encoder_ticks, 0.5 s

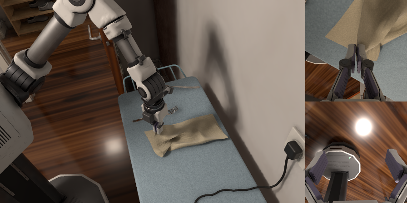R joints 117 0 68 0 -49 0, 679 -247 899, 0 0 -100, 0 -100 0, 96. L joints 143 27 110 -38 -36 100, 500 383 948, 0 -1 -100, 100 -9 0, 2. Torso joints 646. Camera 840 -56 1701, -42 53 -74, 85 51 -11
3379,2048,2819,2049,1489,2047,96,3677,2356,3303,1616,1643,3186,2,646

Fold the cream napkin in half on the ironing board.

3379,2048,2819,2048,1490,2048,96,3653,2410,3384,1434,1701,3392,4,646
